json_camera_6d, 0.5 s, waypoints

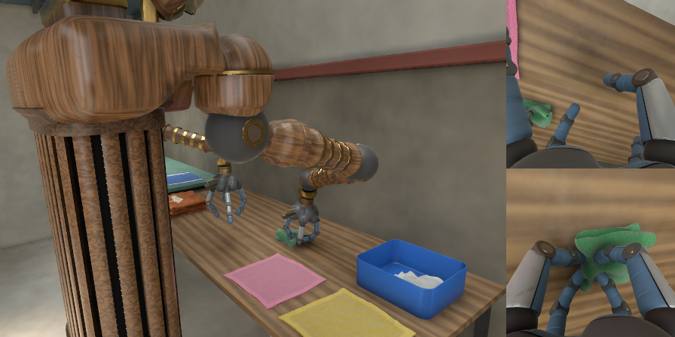R 204 308 1473, -9 92 39, 21 -37 91, 28, tips 0 -25 172, 23 -1 171, -1 22 171, -20 -1 170. L -112 192 1459, 4 98 21, -99 7 -15, 67, tips 0 44 179, 146 0 157, 0 -43 179, -146 0 157. Base. Camera 649, -4 -98 -22
{"right": {"position": [0.204, 0.308, 1.473], "rotation": [-0.974, -0.161, 0.159, 0.208, -0.367, 0.907], "gripper": 0.028, "thumb": [0.000, -0.025, 0.172], "index": [0.023, -0.001, 0.171], "middle": [-0.001, 0.022, 0.171], "ring": [-0.020, -0.001, 0.170]}, "left": {"position": [-0.112, 0.192, 1.459], "rotation": [0.160, 0.206, -0.966, -0.986, 0.073, -0.147], "gripper": 0.067, "thumb": [0.000, 0.044, 0.179], "index": [0.146, 0.000, 0.157], "middle": [0.000, -0.043, 0.179], "ring": [-0.146, 0.000, 0.157]}, "base": [0.000, 0.000, 0.000]}

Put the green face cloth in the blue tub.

{"right": {"position": [0.202, 0.307, 1.477], "rotation": [-0.971, -0.192, 0.142, 0.211, -0.406, 0.889], "gripper": 0.008, "thumb": [0.000, -0.016, 0.170], "index": [0.007, 0.000, 0.166], "middle": [0.000, 0.007, 0.165], "ring": [-0.008, 0.000, 0.166]}, "left": {"position": [-0.112, 0.192, 1.459], "rotation": [0.157, 0.205, -0.966, -0.987, 0.072, -0.145], "gripper": 0.068, "thumb": [0.000, 0.044, 0.179], "index": [0.146, 0.000, 0.157], "middle": [0.000, -0.044, 0.179], "ring": [-0.146, 0.000, 0.158]}, "base": [0.000, -0.001, 0.000]}
